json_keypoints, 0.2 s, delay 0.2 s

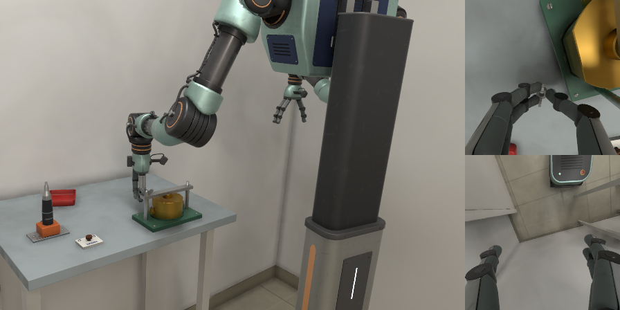R 540 -319 1102, 0 0 -100, 0 100 0, 126, tips 0 -75 146, 12 74 147, -12 74 147. L 392 382 902, 7 -2 -100, -98 19 -7, 5, tips 0 13 144, 12 -8 146, -12 -10 146. Base. Camera -773 777 1380, 82 -51 -26, -51 -86 8
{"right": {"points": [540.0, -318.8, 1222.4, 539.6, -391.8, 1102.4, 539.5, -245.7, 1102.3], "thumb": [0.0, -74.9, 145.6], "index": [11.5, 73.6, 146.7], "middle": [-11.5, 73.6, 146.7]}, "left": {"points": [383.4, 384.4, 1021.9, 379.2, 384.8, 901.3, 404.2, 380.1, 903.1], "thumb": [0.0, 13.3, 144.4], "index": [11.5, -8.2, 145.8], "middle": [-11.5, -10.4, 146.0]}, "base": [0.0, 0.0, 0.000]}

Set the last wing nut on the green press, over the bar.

{"right": {"points": [538.7, -318.9, 1222.8, 538.4, -392.1, 1102.9, 538.3, -246.0, 1102.8]}, "left": {"points": [335.7, 288.4, 1101.6, 334.4, 287.5, 981.2, 354.0, 291.3, 982.7], "thumb": [0.0, -0.4, 138.7], "index": [11.5, 1.1, 142.0], "middle": [-11.5, 1.0, 141.0]}, "base": [-0.1, 0.0, 0.000]}
